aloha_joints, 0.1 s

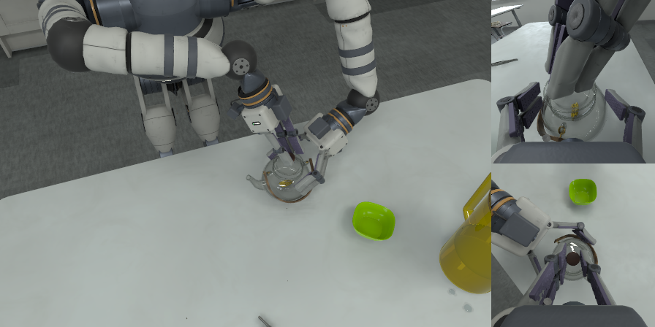R joints 134 -2 76 82 95 55 -142, 470 158 121, 34 37 -87, 74 -67 0, 24. L joints 148 14 -12 99 75 -67 -158, 470 154 56, 22 -84 -49, -97 -21 -9, 105. Torso joints 380. Camera 919 -94 744, -58 20 -79, 32 95 0
[2.577, 0.241, -0.216, 1.726, 1.304, -1.174, -2.765, 0.88, 2.331, -0.032, 1.330, 1.425, 1.663, 0.958, -2.471, 0.20, 0.380]

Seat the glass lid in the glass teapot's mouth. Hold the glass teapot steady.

[2.577, 0.241, -0.216, 1.726, 1.304, -1.174, -2.765, 0.86, 2.329, -0.033, 1.331, 1.426, 1.662, 0.955, -2.477, 0.16, 0.380]
